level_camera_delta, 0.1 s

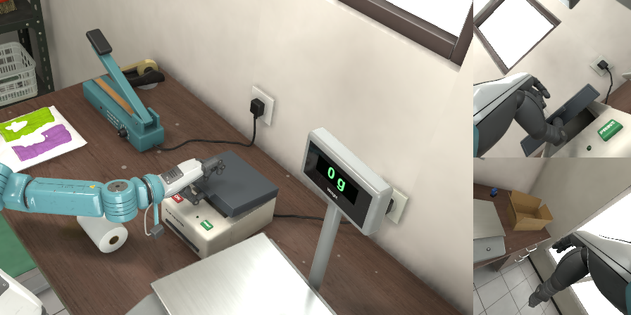R -192 589 328, 0 100 0, 89 0 -46, 96, tips 15 -12 123, 21 106 124, 4 106 125. L 19 876 901, 64 64 43, -53 77 -36, 31, tips 16 -15 107, 16 -78 108, 6 -43 74. Camera 1016, 5 66 75, 100 -8 0

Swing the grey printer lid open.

R500500500 L510471509500500501499t500499499i500500500m500500500
